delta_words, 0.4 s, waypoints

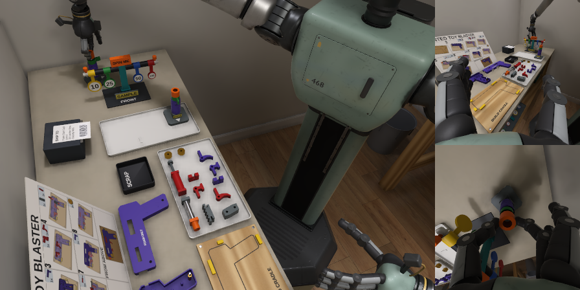R -432 755 1091, -4 100 2, -4 -2 100, 23, tips 0 -21 144, 23 77 145, 0 19 146, -23 78 145. L 297 651 288, -86 7 50, 51 10 85, 126, tips 0 76 145, 23 -74 147, 0 -74 147, -23 -74 147. Base. Camera 893, 5 75 65, 100 -7 0

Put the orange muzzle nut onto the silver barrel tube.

R down 5 near 1 tipnear 2 cw 42 tipleft 1 close 15t500517494i500501500m500470486r500499500 L left 1 B500500500
